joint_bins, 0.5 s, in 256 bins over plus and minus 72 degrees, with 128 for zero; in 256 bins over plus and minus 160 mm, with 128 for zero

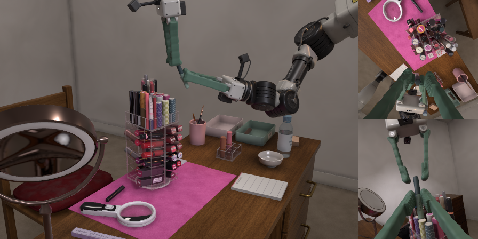R joints 74 3 -118 72 67 -16 -122, 613 151 334, 71 64 29, 67 -74 0, 10. L joints 130 11 -123 65 -72 38 5, 641 178 382, -9 -8 -99, 68 -74 0, 26. Torso joints 533. Camera 104 1110 580, 46 -83 -33, -87 -49 1

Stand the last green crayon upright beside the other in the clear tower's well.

128 128 128 128 128 128 128 1 128 128 128 128 128 128 128 0 128
